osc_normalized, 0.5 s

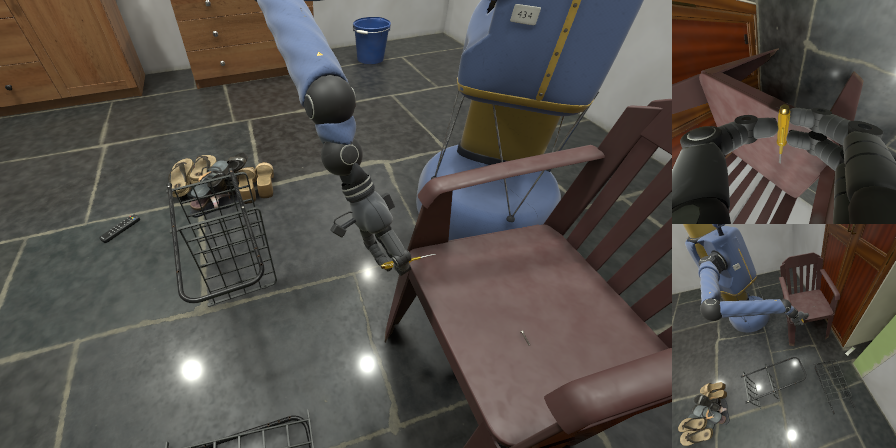R 840 -120 493, 11 54 -84, -60 -63 -49, 9, tips 0 -18 158, 15 13 160, -15 14 160. Camera 1306 -8 1090, -62 -34 -71, -46 89 -2

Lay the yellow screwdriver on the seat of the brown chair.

[-0.253, 0.783, -0.015, -0.182, 0.298, 0.170, 1.00, 0.000, 0.000, 0.000, 0.000, 0.000, 0.000, 0.000, 0.000, 0.000]
